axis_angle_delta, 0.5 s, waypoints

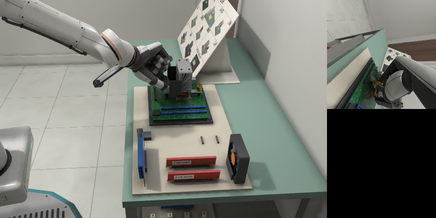R 662 91 72, 68 -13 -73, 21 98 3, 1, tips 22 51 176, 22 82 179, 10 64 89, -14 61 79, -31 60 72. Base. Camera 427 -814 644, 19 79 -58, 97 -24 0

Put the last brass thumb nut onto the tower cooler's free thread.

position: 0.0 -0.1 -0.5; rotation: 0.12 0.00 0.99 1.3; gripper: 0.0; thumb: 0.1 0.8 -0.2; index: 0.2 -0.9 -0.3; middle: 0.0 0.0 0.0; ring: 0.0 0.0 0.0; little: 0.1 0.0 0.0
base: 0.0 0.0 0.0
